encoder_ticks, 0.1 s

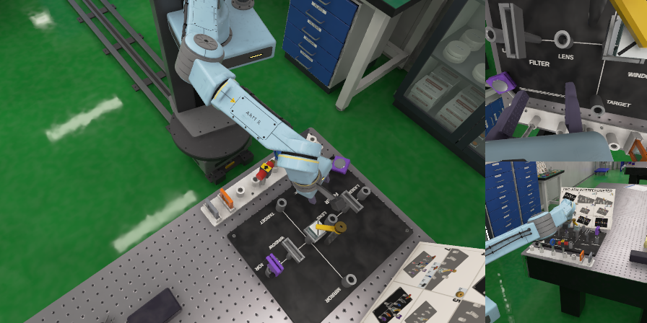R joints 27 77 70 57 143 -73 13, 779 16 84, 22 29 -93, 52 -84 -13, 58. Torso joints 521. Camera 1010 -309 860, -44 22 -87, 40 92 3
2354,2923,2846,2697,3672,1214,2193,58,521

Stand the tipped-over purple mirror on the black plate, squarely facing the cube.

2284,2930,2837,2661,3737,1103,2229,58,520
